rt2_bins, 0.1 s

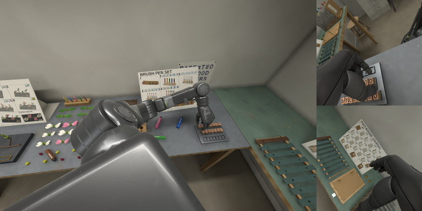R 445 -413 479, 0 0 -100, 100 0 0, 96, tips 15 -12 123, 21 106 124, 4 106 125, -13 107 122, -28 104 102. L 434 221 94, 1 0 -100, 21 98 0, 14, tips 15 -26 124, 16 -67 125, 6 -43 71, -10 -41 63, -22 -40 57. Base. Head 57 48. Camera 36 63 671, 36 55 -75, 83 -55 0

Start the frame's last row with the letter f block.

0 128 128 128 128 128 128 0 128 128 128 128 128 128 128 128 128 128 128 128 128 128 128 112 143 129 128 128 148 217 128 128 128 128 128 128 128 128 129 128 128 128 128 128 128 128 128 128 128 128
